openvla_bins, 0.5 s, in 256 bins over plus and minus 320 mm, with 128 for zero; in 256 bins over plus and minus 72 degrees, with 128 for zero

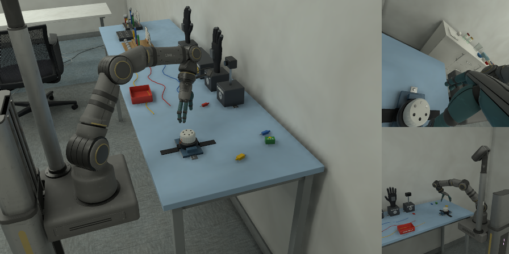R -14 -49 1326, 4 85 52, -30 50 -81, 81, tips 13 -8 104, 18 87 105, 3 88 105. Base. Camera 795, -4 -85 -52

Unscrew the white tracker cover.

128 151 142 128 136 133 178 128 131 128 128 126 128 128 127 128 128 128 128
